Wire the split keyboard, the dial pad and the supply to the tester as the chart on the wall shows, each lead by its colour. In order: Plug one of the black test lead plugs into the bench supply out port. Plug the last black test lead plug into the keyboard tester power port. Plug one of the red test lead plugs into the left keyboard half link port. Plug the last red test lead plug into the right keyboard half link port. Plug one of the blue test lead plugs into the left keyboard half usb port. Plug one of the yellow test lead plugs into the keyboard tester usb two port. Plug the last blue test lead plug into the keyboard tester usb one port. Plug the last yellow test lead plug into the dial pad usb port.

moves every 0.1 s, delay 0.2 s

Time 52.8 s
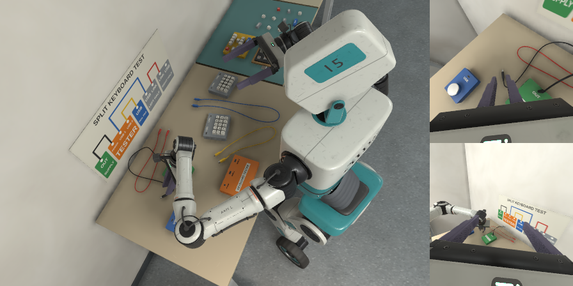C560 R484704429408520468468505595128e568752488 L409791362455585473456505590027e448735305

L497506499500500501500
hold
hold
hold
L498504499
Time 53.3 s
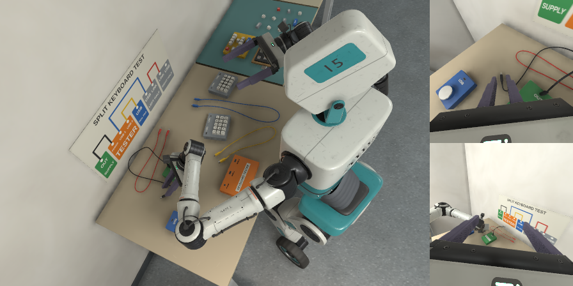C560 R483704429408520468468505595128e568752488 L407795362442576473457500590027e448736305

L496508498500501500500
L494511496500502500500
L494512496500502500500
L495512497
L496510498
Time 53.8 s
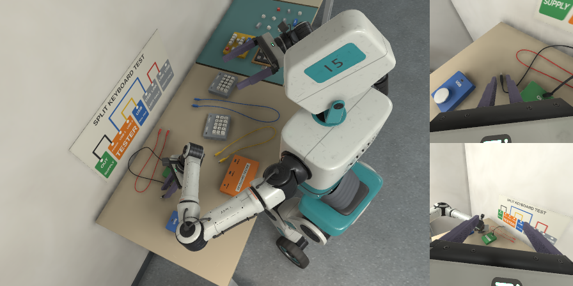C560 R484704429408520468468505595128e568752488 L405798361441577474459500591027e448737304

L497507499
L498504499
L499502500
L500501500500500500473
hold
hold
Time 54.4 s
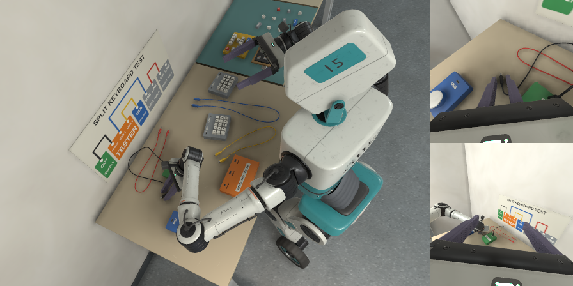C560 R484703429408520468468505595128e568752488 L403802360441576474459500591027e449737303

hold
hold
hold
hold
L499501500
hold
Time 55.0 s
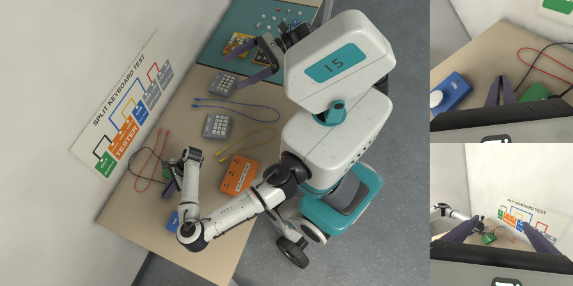C560 R484703429408520468468505595128e568752488 L403802360441576474459500591009e449737304

hold
L500483503500501499500
L502465509501502497500
L510453520504506492500
L519451530507511486500
L535458533509514478500e496485505
L550469531509516471500
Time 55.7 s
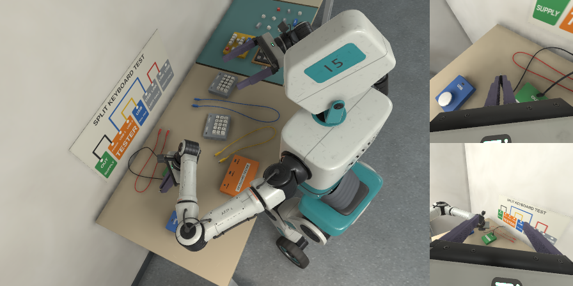C560 R483704429408520468468505595128e568752488 L405789364445580479464499593009e448735303

L561482522508515466500
L566494511506513462500
L566503499504511460500
L564509489503509459500
L559515481501507458500
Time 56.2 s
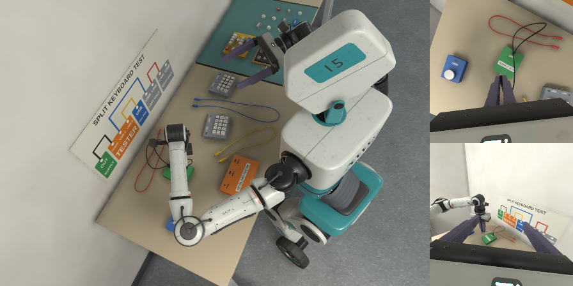C560 R484703429408520468468505595128e568752488 L432775378493600503489497599009e447730305

L552520477499506459500
L540524478497505463500
L528524481497503470500
L517520488498502481500
L507514494498501491500
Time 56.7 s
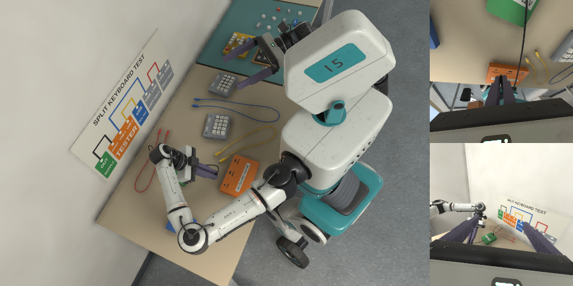C560 R484703429408520468468505595128e568752488 L462783369563578501501498600009e450734300

L502508498499500497500
L501505500
L500503500500500500500
hold
hold
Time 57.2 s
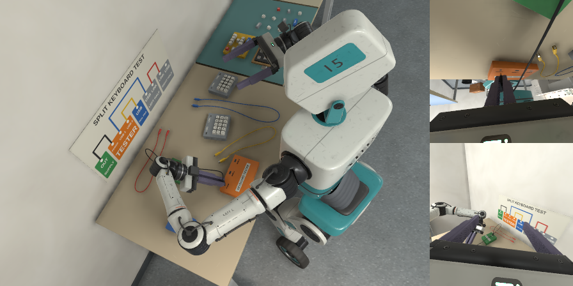C560 R483704429408520468468505595128e568752488 L466790366577564499502500600009e450737301

hold
L500501500
L500504501500501500500
L500505501
L500505500
L500506500
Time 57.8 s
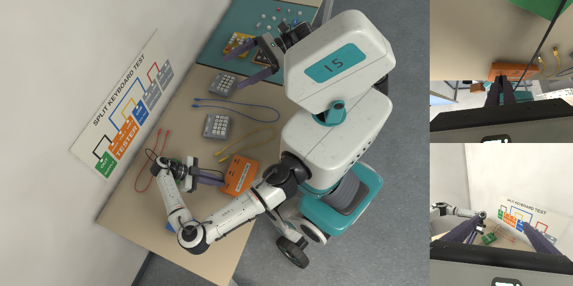C560 R484704429408520468468505595128e568752488 L466791366577564498503500600009e450737301

L500507500500500501500
L500506500
hold
hold
L500507500
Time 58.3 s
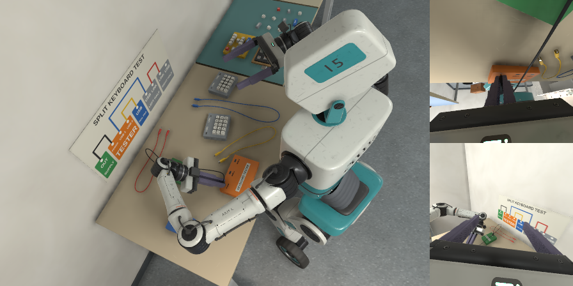C560 R484703429408520468468505595128e568752488 L466793366577564498503500600009e449738302

L500510499499500502500
L500513499
L499514499499500503500
L499514499
L499515498
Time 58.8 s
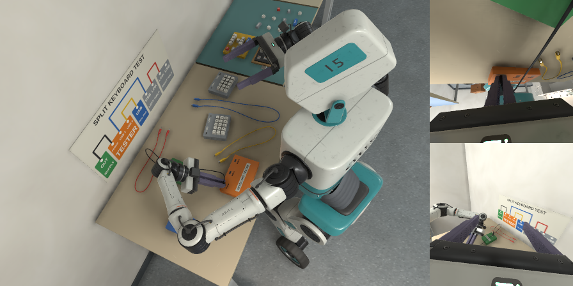C560 R484703429408520468468505595128e568752488 L467795366577564497503500600009e449738302

L499515498499499504500
L499514498499499504500
L499508499499500503500
L499502499500500502500
L499499500500500501500
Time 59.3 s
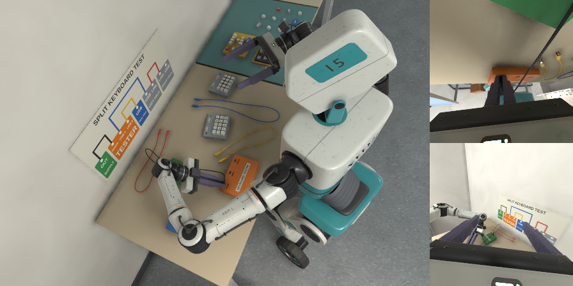C560 R484704429408520468468505595128e568752488 L467795366577564498503500600009e449738302

L499497500
L499496500
hold
hold
hold
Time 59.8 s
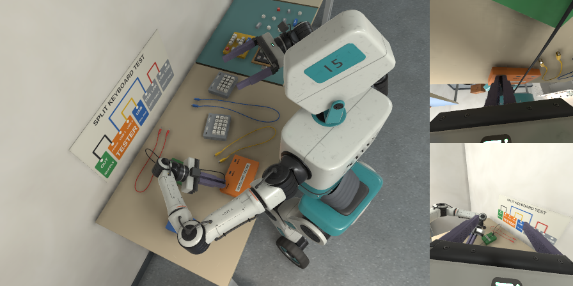C560 R483703429408520468468505595128e568752488 L467795366576565497503500600009e449738302

L500500500500500500500
hold
hold
hold
L500500500
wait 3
L500500500500500500513
hold
hold
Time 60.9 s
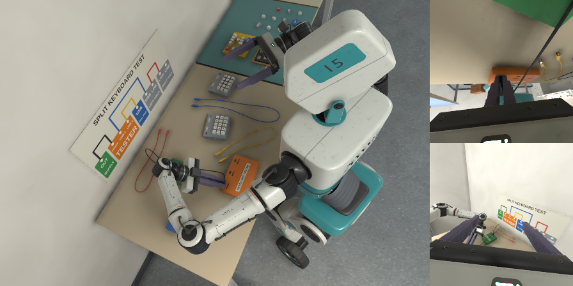C560 R483704429408520468468505595128e568752488 L467795366576565497503500600009e449738302

hold
hold
hold
R501503502501500498500 L498497501
R504513511506502492500 L488485503503501501500
R508525523511504484500 L476473509508503504500
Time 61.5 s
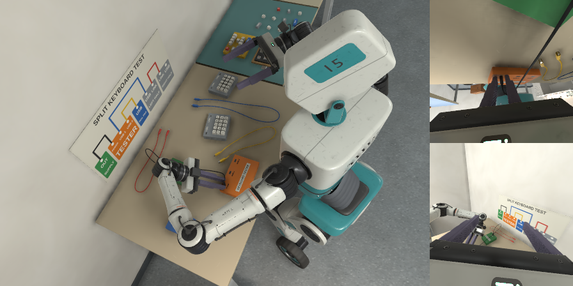C560 R484704429408521468468505595128e568752488 L467795366576565497503500600022e449738302

R516536536514506478500 L467470519519506510500
R523543546516507475500 L463473529529510515506
R527544549516506476500 L463478534533513519500
R528542549515505478500e529483512 L463484537533514521500
R529540550513505480500e539480513 L462489539532514522500
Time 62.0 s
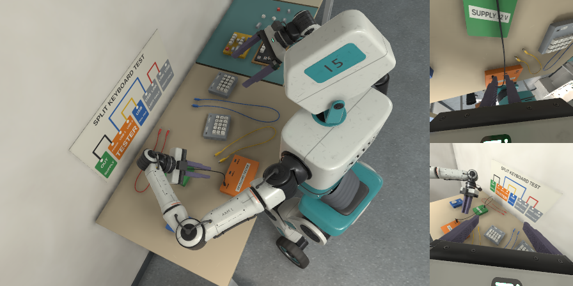C560 R491721447419557485477492597128e575741493 L451781376564576513518469593022e448736304

R530538550512505482500e541484511 L461492540530515523500
R531537549512505483500e536489507 L460494542529516524500
R532536549511505484500e536489504 L458496543528516526500
R533534549510504485500 L456499543526516527500
R535532548510504485500 L454502544525516528500
